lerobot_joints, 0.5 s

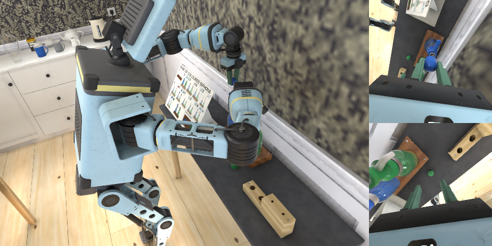R joints 109 47 -90 107 88 -89 93, 475 -225 221, 0 0 -100, -55 -84 0, 48. L joints 122 0 -89 56 99 -98 157, 565 -15 351, -1 0 -100, 98 18 -1, 29. Torso joints 452. Base. Camera -20 -923 941, 26 75 -61, 91 -40 -11
{"right_j1.pos": 108.8, "right_j2.pos": 47.2, "right_j3.pos": -90.5, "right_j4.pos": 107.2, "right_j5.pos": 88.0, "right_j6.pos": -88.6, "right_j7.pos": 93.2, "right_grip.pos": 44, "left_j1.pos": 122.4, "left_j2.pos": -0.1, "left_j3.pos": -88.6, "left_j4.pos": 55.9, "left_j5.pos": 98.8, "left_j6.pos": -97.9, "left_j7.pos": 157.2, "left_grip.pos": 27, "t1.pos": 452.0, "forward.pos": 0.0, "left.pos": 0.0, "turn_left.pos": 0.0}

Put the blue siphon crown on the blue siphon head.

{"right_j1.pos": 108.8, "right_j2.pos": 47.2, "right_j3.pos": -90.5, "right_j4.pos": 107.2, "right_j5.pos": 88.0, "right_j6.pos": -88.5, "right_j7.pos": 93.2, "right_grip.pos": 44, "left_j1.pos": 119.5, "left_j2.pos": -0.7, "left_j3.pos": -89.8, "left_j4.pos": 54.5, "left_j5.pos": 96.5, "left_j6.pos": -95.1, "left_j7.pos": 162.7, "left_grip.pos": 0, "t1.pos": 451.9, "forward.pos": 0.2, "left.pos": 0.1, "turn_left.pos": 0.0}
